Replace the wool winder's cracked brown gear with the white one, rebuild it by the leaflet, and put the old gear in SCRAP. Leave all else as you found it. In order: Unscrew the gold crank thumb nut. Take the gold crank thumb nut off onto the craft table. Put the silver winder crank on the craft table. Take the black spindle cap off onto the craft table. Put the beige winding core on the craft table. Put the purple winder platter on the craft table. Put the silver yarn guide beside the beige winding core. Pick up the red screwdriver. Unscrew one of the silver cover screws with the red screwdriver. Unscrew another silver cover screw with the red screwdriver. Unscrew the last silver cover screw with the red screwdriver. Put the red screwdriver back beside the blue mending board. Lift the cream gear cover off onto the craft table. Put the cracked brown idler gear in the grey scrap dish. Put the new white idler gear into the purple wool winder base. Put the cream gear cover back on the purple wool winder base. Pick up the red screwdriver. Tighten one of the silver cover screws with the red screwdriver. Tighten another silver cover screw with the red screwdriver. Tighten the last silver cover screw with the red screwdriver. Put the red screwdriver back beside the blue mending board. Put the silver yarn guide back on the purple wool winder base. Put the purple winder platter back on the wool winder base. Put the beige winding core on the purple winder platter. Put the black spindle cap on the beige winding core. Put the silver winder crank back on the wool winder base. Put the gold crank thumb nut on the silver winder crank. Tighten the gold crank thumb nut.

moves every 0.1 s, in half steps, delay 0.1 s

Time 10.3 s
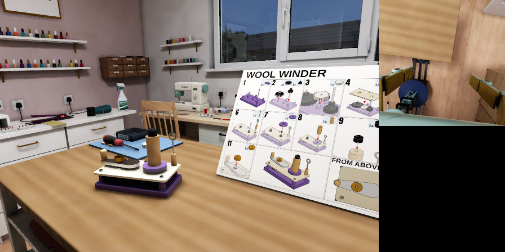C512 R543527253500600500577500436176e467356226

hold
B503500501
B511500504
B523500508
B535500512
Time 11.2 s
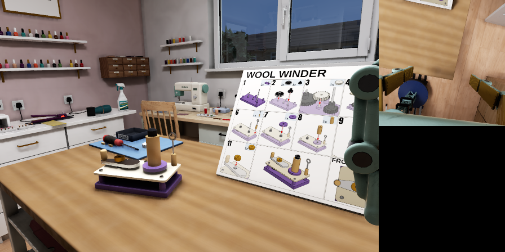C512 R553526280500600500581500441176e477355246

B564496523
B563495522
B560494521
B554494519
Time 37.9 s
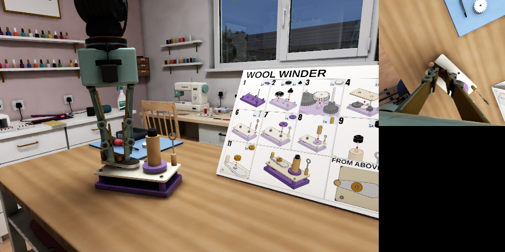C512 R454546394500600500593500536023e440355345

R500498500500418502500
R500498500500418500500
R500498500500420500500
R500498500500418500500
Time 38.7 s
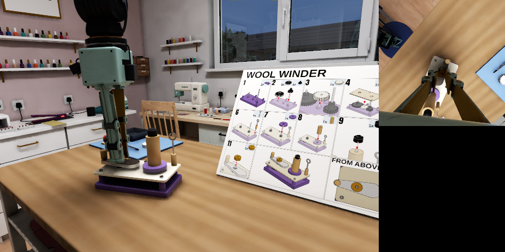C512 R454546394500600500499500600023e440355345

R500498500500418500500
R500498500500418498500
R500498500500418498500
R500498500498418502500
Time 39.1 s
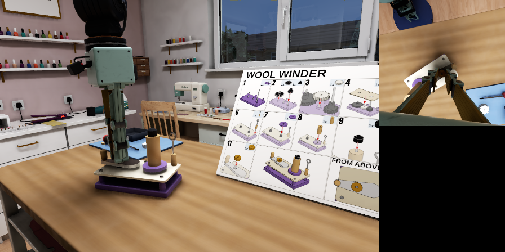C512 R454546394501600500442500581023e440355345

R500498500500420502500
R500498500500438500500
R500498500500468498500
hold
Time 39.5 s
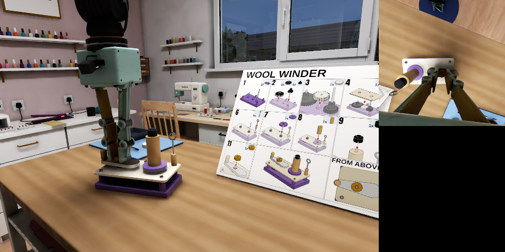C512 R454546394500600500410500543023e441355345

hold
hold
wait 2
R500496498500500500500
hold
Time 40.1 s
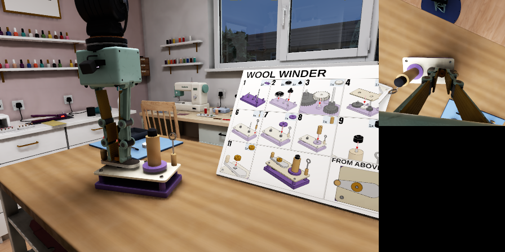C512 R454546394500600500409500542023e441355345

hold
R500496498500500500510
R500496498500500500507
hold
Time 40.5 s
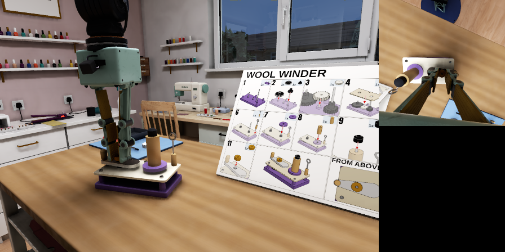C512 R454546394500600500409500542027e441355345

hold
R500502502500506500500
R500502500500534500500
R500500500500564500500
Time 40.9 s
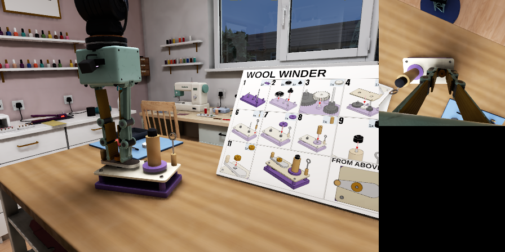C512 R454545394500600500411500546030e440354345

R500500500500578500500
R500500500500582500500
R500500500500582500500
R500500500500582500500
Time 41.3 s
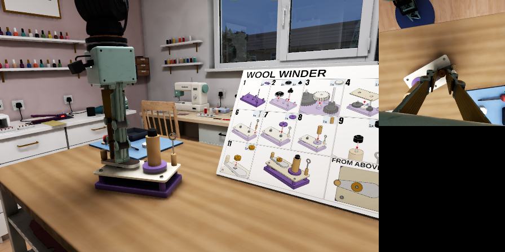C512 R454545394500600500450500587030e441354345

R500500500500582500500
R500500500500580500500
R500500500500580500500
R500500500500582500500
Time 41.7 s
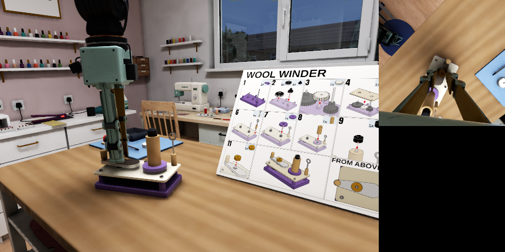C512 R454545394500600500508500600030e441354345

R500500500500582500500
R498500500500580500500
R498500500498580500500
R500500500498582500500
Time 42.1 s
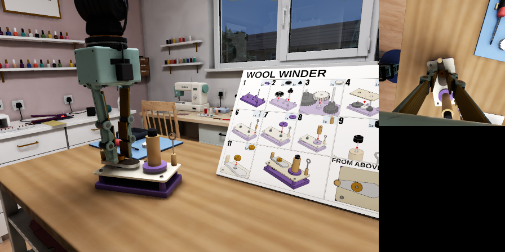C512 R454545394500600500563500577030e441354345

R502500500500582500500
R500500500500582500500
R500500500500580500500
R500500500500580500500
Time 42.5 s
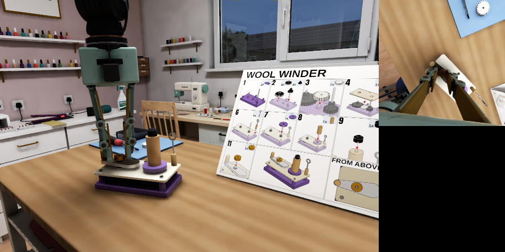C512 R454545394500600500596500527030e441354345

R500500500500582500500
R500500500500582500500
R500500500500580500500
R500500500500580500500
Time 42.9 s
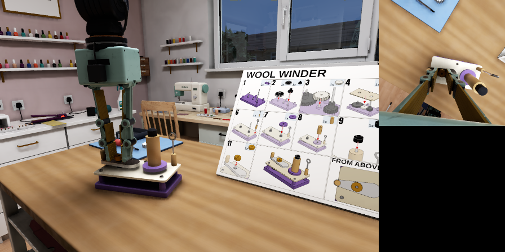C512 R454545394500600500595500468030e441354345

R500500500500582500500
R500500500500582500500
R500500500500580500500
R500500500500580500500
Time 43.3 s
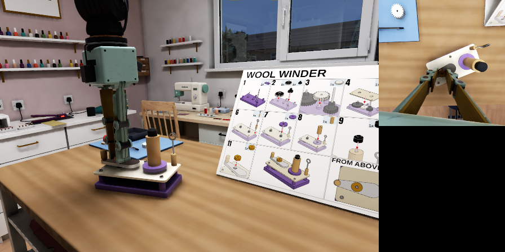C512 R454545394500600500559500420030e441354345

R500500500500580500500
R500500500500582500500
R500500500500582500500
R500500500500580500500
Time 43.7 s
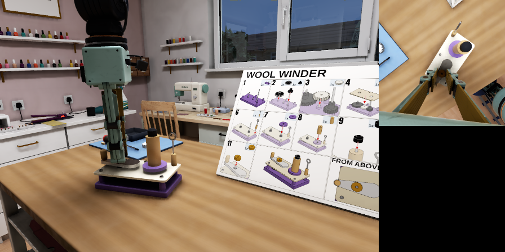C512 R454545394500600500503500400030e441354345

R500500500500580500500
R498500500500582500500
R498500500500582500500
R500500500500582500500
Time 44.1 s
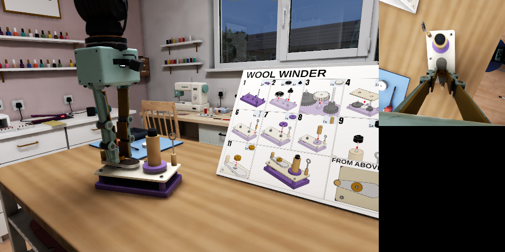C512 R454545394500600500446500416030e440354345

R502500500500580500500
R500500500500580500500
R500500500500560500500
R500500500500528500470
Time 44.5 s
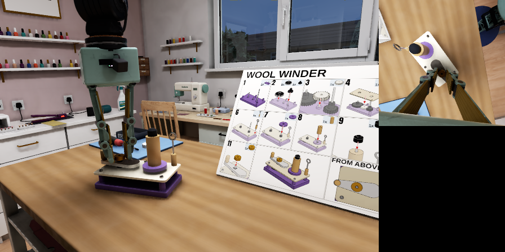C512 R454546394500600500408500460030e440354345

hold
hold
hold
hold
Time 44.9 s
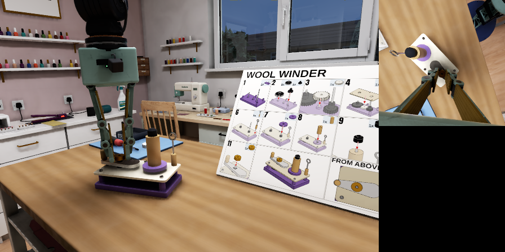C512 R454546394500600500406500466023e440354345

R500498500500478500500
R500498500500446500500
R500498500500426500500
R500498500500420500500
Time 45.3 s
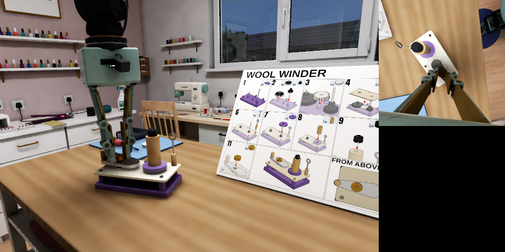C512 R454546394500600500418500443023e440354345

R500498500500418500500
R498498500500418500500
R498498500500418500500
R498498500500416500500
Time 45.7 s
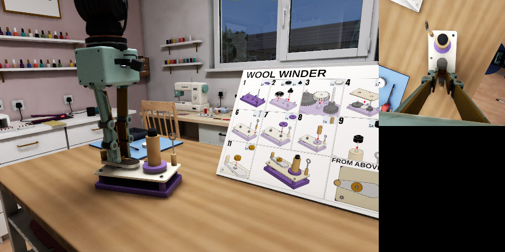C512 R454545394500600500465500406023e440354345

R500498500500416500500
R500498500500418500500
R500498500500418502500
R498498500500418500500
